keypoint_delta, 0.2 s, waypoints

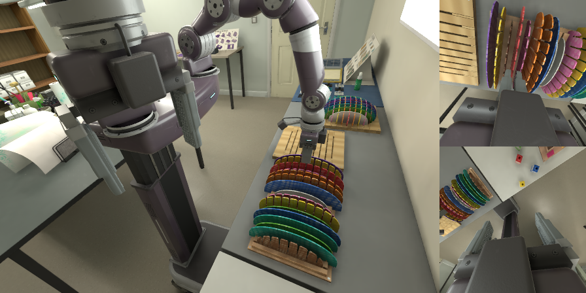R -95 137 190, 0 100 1, -75 0 -66, 94. L 242 476 549, 0 100 0, -44 0 -90, 10. Base. Camera 613, -8 58 81, 99 13 0

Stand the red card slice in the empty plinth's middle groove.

R500500500 L501507500 B500500500
